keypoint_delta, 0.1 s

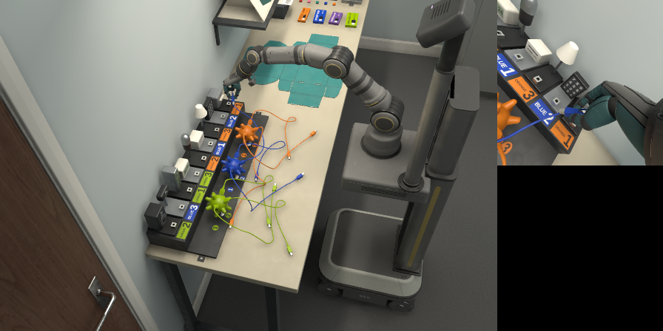R -150 1315 1457, 1 100 -3, -99 2 15, 1, tips 14 30 104, 15 49 105, 6 38 53. Base. Camera 1491, -5 77 64, 100 7 0

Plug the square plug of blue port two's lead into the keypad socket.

R469544514488501494498500497t504520492i501481491m500500500 B500500500
